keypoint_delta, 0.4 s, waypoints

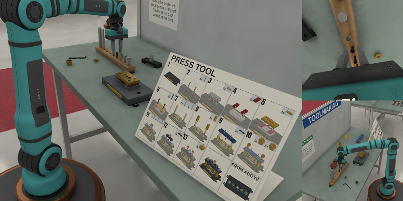R -170 483 1434, 0 100 0, -83 0 -55, 29. Base. Camera 1418, 1 48 88, 100 -3 0

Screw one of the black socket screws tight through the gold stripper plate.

R500501500476500484525500516 B500500500
